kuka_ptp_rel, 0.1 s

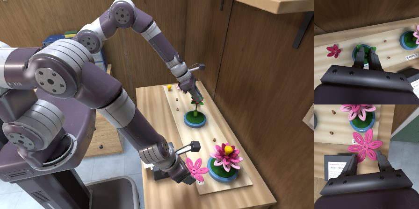R joints 19 -6 83 77 84 15 68, 450 -264 131, 47 10 -87, 21 -98 0, 57. L joints -8 57 -11 98 77 10 88, 627 70 175, 50 -25 -83, -44 -90 0, 18. Torso joints 788. Base. Camera 314 -562 699, 13 76 -63, 98 -21 -5

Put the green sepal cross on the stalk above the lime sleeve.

R: PTP_REL {A1 -0.02, A2 -0.06, A3 0.04, A4 0.02, A5 0.03, A6 -0.02, A7 -0.01}
R: GRIP(51.1)
L: PTP_REL {A1 0.05, A2 0.18, A3 0.31, A4 -0.19, A5 1.59, A6 -0.01, A7 -1.66}
L: GRIP(12.2)
